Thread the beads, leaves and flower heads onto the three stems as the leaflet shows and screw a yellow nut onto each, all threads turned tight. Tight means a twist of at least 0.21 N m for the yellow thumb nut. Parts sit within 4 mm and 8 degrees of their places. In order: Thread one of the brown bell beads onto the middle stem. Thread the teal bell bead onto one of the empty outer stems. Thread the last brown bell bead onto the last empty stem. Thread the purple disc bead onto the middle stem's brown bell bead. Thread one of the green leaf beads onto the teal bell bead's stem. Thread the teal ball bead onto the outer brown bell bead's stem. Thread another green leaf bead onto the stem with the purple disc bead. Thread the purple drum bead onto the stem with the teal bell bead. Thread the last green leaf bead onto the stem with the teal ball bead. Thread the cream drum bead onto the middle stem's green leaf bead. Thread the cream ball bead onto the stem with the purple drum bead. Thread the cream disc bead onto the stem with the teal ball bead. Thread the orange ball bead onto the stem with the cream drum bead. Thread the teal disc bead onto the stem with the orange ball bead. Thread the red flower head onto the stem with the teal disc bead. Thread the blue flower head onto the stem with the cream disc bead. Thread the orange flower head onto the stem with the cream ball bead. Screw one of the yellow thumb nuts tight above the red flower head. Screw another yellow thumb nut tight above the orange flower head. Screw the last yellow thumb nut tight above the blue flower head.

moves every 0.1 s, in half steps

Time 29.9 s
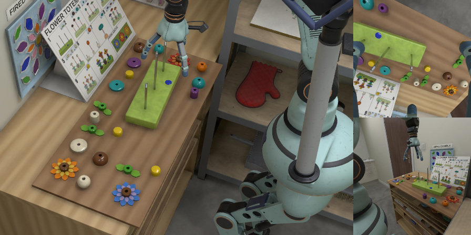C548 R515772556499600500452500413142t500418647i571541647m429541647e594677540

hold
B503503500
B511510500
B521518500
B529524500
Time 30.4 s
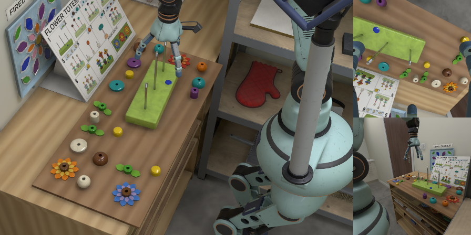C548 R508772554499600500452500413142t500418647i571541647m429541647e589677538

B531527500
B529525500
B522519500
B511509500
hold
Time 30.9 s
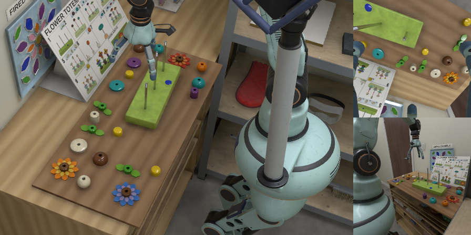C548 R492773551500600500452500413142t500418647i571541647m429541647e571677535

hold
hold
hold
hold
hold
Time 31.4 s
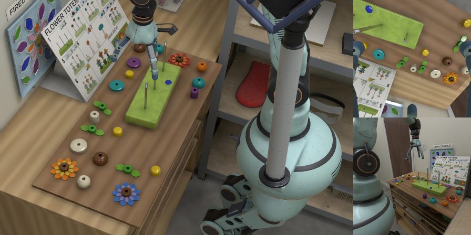C548 R493772551499600500452500413142t500418647i571541647m429541647e572677535

hold
hold
hold
R492514488500504500500t500507500i494497500m506497500
R485530473499514498500t500512500i490494500m510494500
R474546458499538498500t500511500i490494500m510494500
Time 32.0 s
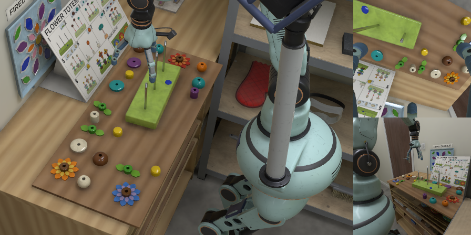C548 R492775548500600500447500415134t500425647i565538647m435537647e569678535

R467558447500562500500t500509499i491495499m509495499
R465566440500582500500t500506500i491495500m509495500
R463570436500592500500t500505500i490495500m510495500
R460574433501598502500t500505500i490494500m510494500
R460574433501600502500t500507500i490494500m510494500
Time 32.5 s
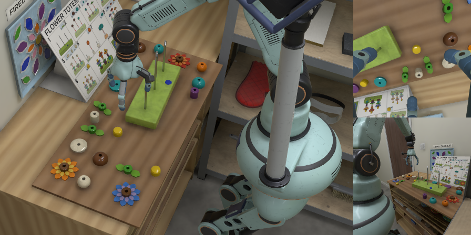C548 R482793532501600500403501475104t500437647i550529647m450529647e554684532

R461572435501598502500t500508500i490494500m510494500
R461572435501598502500t500508500i490494500m510494500
R461574435501598502500t500508500i496498500m504498500
R461574435499598503500t500509500i496498500m504498500
R464570438499588503500t500509500
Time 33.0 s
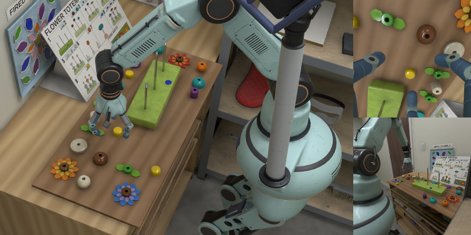C548 R472812516501600501417500555080t500448647i539523647m461523647e538697524

R468562443501572502500t500501499i496497499m504497499
R474548456500546500500t500510498i484490496m516490496
R482534470498522501500t500504499i495497499m505497499
R491516486499508503500t500515498i487493497m513493497
R497504497t500499501i508505502m492505502
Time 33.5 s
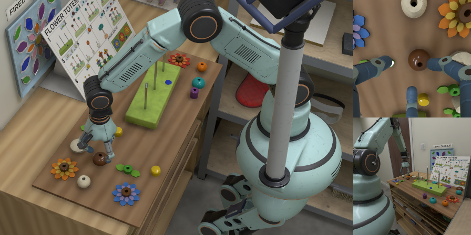C548 R465825504501600500451500587054t500460645i528516645m472516645e529706518

R500500500
hold
hold
R500520500
R500540500
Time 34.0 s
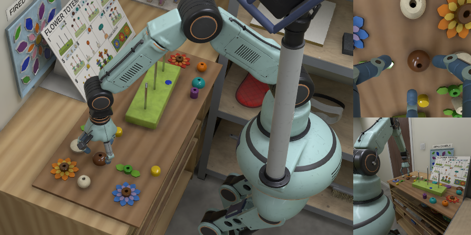C548 R465827503500600500451500587068t500458646i536521647m464521647e528707518

R500550500
R500552500
R500540500
R500524500
R500512500
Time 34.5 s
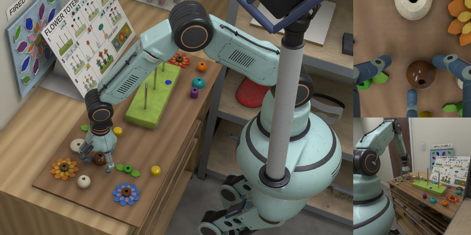C548 R465838503500600500451500587069t500457646i537521647m464521647e524713517

hold
hold
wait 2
R500502500
R500504500
R500504500
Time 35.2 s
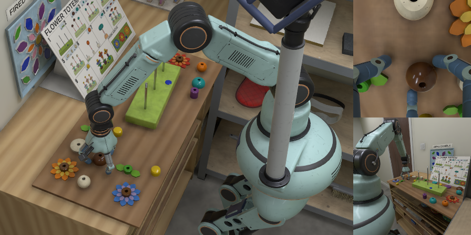C548 R465839503500600500451500587069t500457646i537521647m464521647e524714517

hold
R500502500
R500504500
R500504500
R500500500
hold
Ri501501500
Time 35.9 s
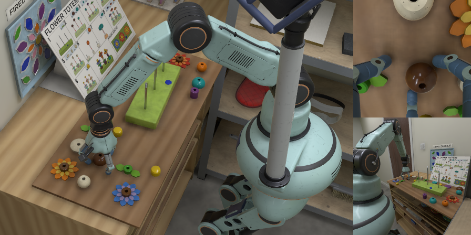C548 R465839503500600500451500587069t500457646i536521647m464521647e523714517

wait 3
Rt500507500i494496500m506496500
R502500499t500512500i490494500m510494500
Rt500512500i490494500m510494500
Rt500512500i490494500m501500500
Rt500500499i497499499m504499499
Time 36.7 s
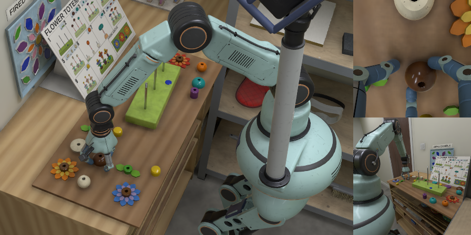C548 R465839503500600500451500587050t500473646i530516647m468517647e523714517

Rt500501499i491496497m510496497
Rt500504497i486493494m517491494
Rt500508497i484492494m519491493
hold
hold
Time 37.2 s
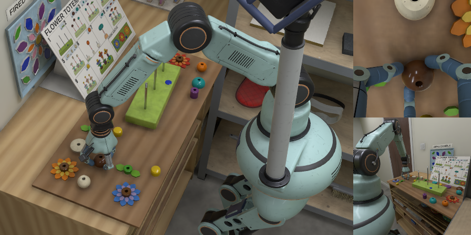C548 R465839503500600500451500587042t500477643i531512646m471511645e523714517

Rm516496495
hold
R501494502
R503472510
R508448520500504500500
R521424542500520500500m517497495
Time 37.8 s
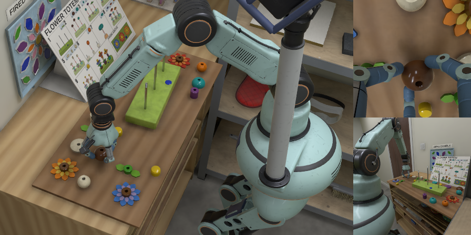C548 R467832507500600500454500589042t500478643i531512646m471511645e526710519

R532412561500538500500
R536406577502562499500
R540408582504582499500
R541410584503590497500
R541412586503592497500
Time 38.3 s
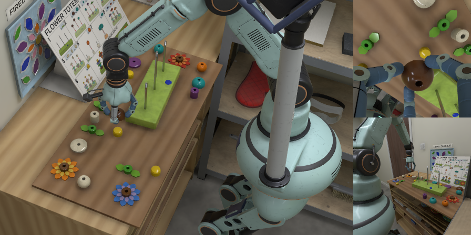C548 R477807528500600501519499598042t500478643i531512646m471511645e543692529

R542414589503594497500
R545420591503592497500
R546426595503594497500
R547434598503594497500
R548448602503594495500m517498495
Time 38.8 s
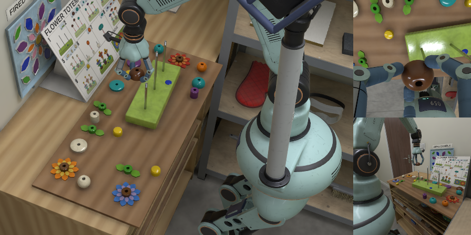C548 R489787554503600501588497548042t500478643i531512646m471511645e560682537

R549462604503590495500
R550480606503580497500
R547492598503564497500
R539500578501542497500
R526500557501520497500
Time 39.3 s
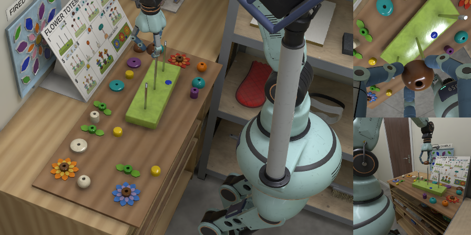C548 R501783578505600499600495492042t500478643i531511646m471511645e566680543

R513500527501506497500i483497495
hold
hold
R501500502
R501500502t500492501
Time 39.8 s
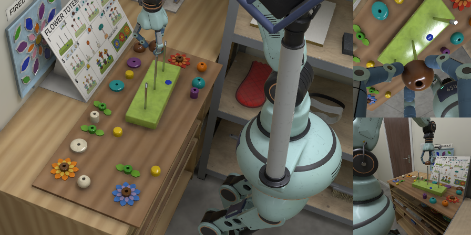C548 R502783581506600499599494491042t500477643i531512646m471511645e566680544

Rt500488503i490498498m510498498
Rt500488502
Rt500488502i489498497m510499497
Rt500488501
R500500500t500488501
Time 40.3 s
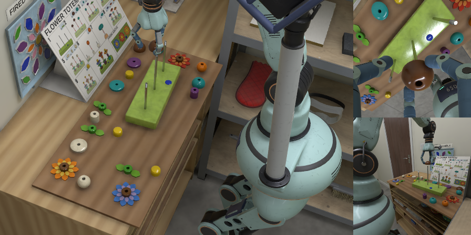C548 R502783581506600499599494491055t500458646i531511646m470511646e566680544

Rt500488500
Rt500488500
Rt500488499
Rt500488499
hold
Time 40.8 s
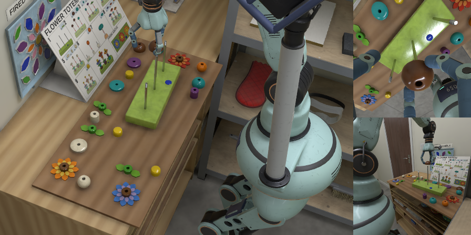C548 R502783581506600499599494491068t500439646i531511646m470511645e566680544

hold
R503502497
R507506496501500502500
R506510498
R502512499
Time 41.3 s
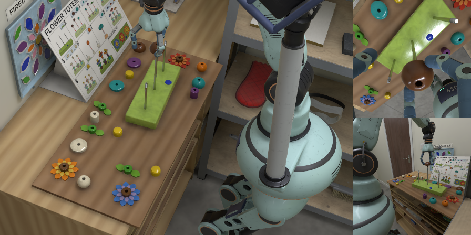C548 R503785580505600500599495491069t500437645i531511646m470511645e567680544

R500516500
R500520500
R500526500501500496500
R498532501499500490500
R496542499498500482500
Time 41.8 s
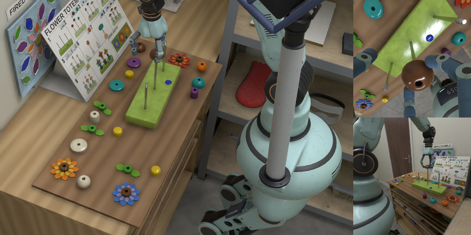C548 R503792580510599499599490491069t500437645i531511646m470511645e563682546

R496554501498500473500
R496560499496500468500
R496560499496500468500
R496558501497500471500
R498558501499500477500
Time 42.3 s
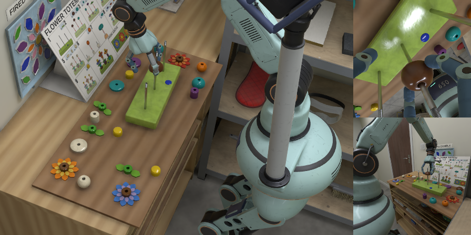C548 R503808580537593496592463491069t500437645i531511646m470511645e544696552

R497558499
R499556498499500496500
R502554499
R500554500
R500554500
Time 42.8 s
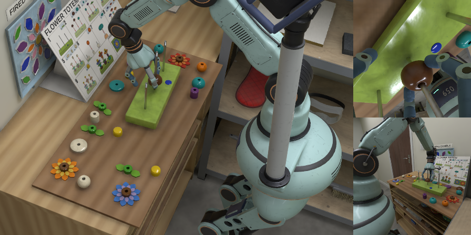C548 R503823580541591496591459491069t500437645i531511646m471511645e535706556

R500552500
R500538500
R500522500
R500510500
hold
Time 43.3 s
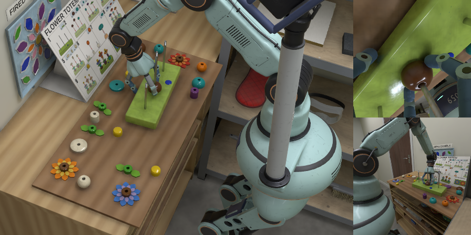C548 R503830580540591496591459491069t500437645i531511646m471511645e532711557

hold
R500498500t500492498i492499498m508499498
Rt500497500i497500500m503500500
R500496500t500501500i501501500m499501500
R498492501t500501501i503502500m497502500
R498478501t500497500i504503500m496503500
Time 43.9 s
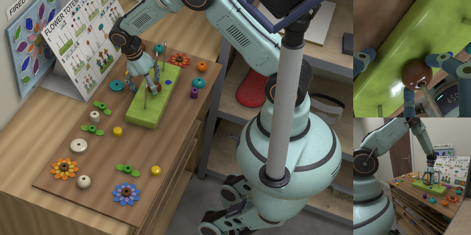C548 R503830580540591496591460491073t500434645i533512646m469512645e532710557

R497458499t500494500i519515500m480515500
R494424500t500500501i517515501m482515501
R488392502501498502500t500506501
R486372502502492506500t500510501i504506500m495506500
R488364502500486508500t500509501
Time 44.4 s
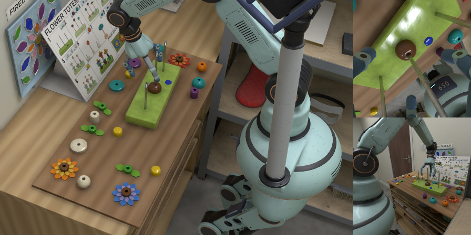C548 R500807580538592498592462493102t500436646i550527647m451527647e541699553

R492364502500480513500
R497368503498476515500t500503500
R513388507498476515500
R529414514498476515500
R554454519496474516500
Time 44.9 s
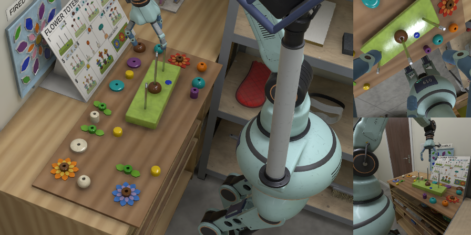C548 R502774582524597504596476514099t500442647i550528647m450529646e560683545

R575496525496474516500
R591536530495476516500
R600564534495476516500
R600582534495474516500
R595592529495476516500
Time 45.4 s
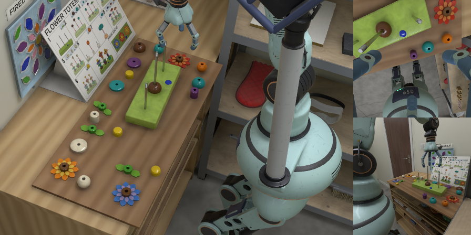C548 R526785591507600503592492538099t500442646i550528647m450529646e577676542

R584602526496480514500
R567610521497484509500
R546620515
R528622508
R511598503
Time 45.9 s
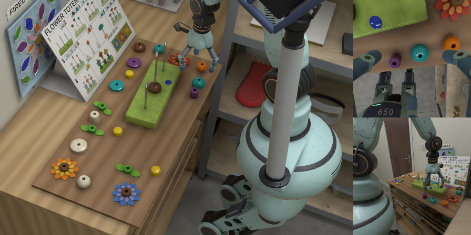C548 R542817596500600500588500548099t500442646i550528647m450529646e570682556

R503570501
R500538500
hold
R499500498
hold
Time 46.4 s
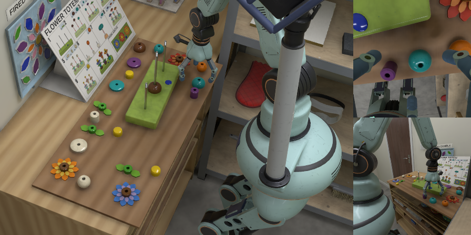C548 R542826596500600500588500548099t500442646i550528647m450529646e565687562

R498502501t500505500i495497500m506497500
R499520503t500511500i490494500m511494500
R501538502t500511500i490494500m511494500
R500550500t500508500i495498500m504497500
R500552500i496498500m504498500
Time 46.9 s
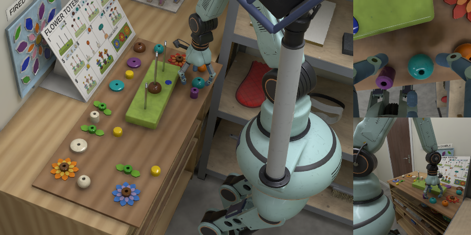C548 R542833596500600500588500548077t500453647i541523647m460523646e561691567

R500540500t500499500i499500500m501499500
R500524500t500507499i489494498m511494498
R500510500t500503500i498499500m502499500
R500504500t500510499i488493498m511493498
Rt500499501i503501501m497502501
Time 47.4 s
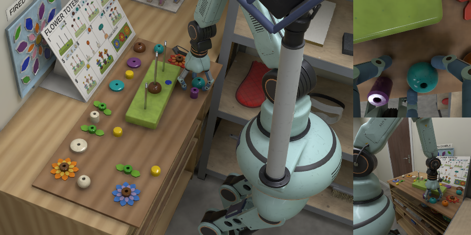C548 R542840597500600500588500548063t500459646i534520646m467519646e558696571

Rm496502501
Ri506504501m494504501
Rt500505500i497499501m504498501
Rt500513500i490495500m510494500
Rt500513500m511494500
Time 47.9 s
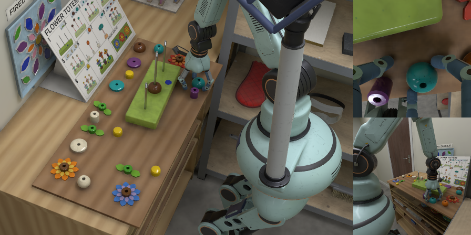C548 R542839597500600501588500548059t500464647i533519647m467519647e558695571

Rt500512500i489494500m511494500
Rt500501499i496498499m505498499
Rt500502497i490495496m510495496
Rt500506496i484492493m516492493
Rt500509496i482491493m518491493
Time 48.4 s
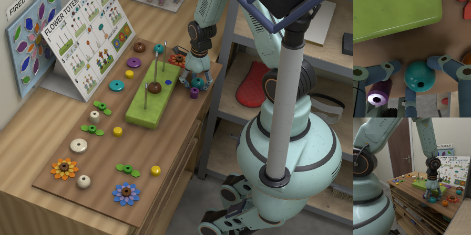C548 R542840597500600500588500548046t500474644i531514646m470513646e558696571

Rt500506498
Rm517496494
R500496500
R496476501
R492450502m517497495
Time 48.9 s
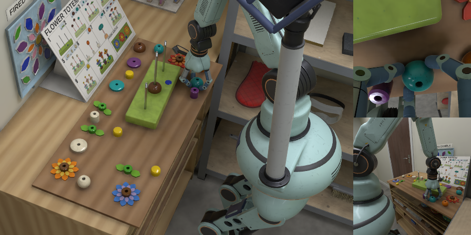C548 R542838597500600500588500548041t500479643i531512646m471510645e559694569

R485418505500506500500
R475394506499516498500
R467382508499532498500
R460378512501546497500
R454380514501552496500i482496495
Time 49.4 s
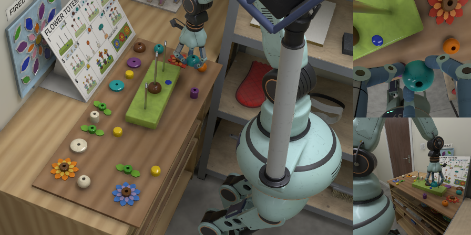C548 R535809598500600501596499528041t500479643i531512646m471510646e570681554

R450386513499554496500
R442404516499552496500
R434424518499552496500
R429460520499546496500
R427492521499538496500
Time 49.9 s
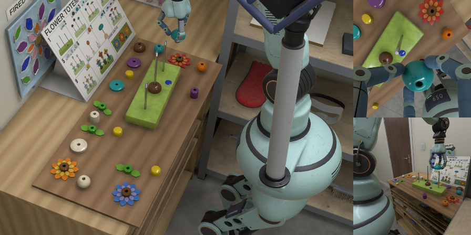C548 R519786602504600499598496480041t500479643i530512646m470510646e570681550

R442516516499524498500
R465530509500510500500
R485522505m517498495
hold
hold
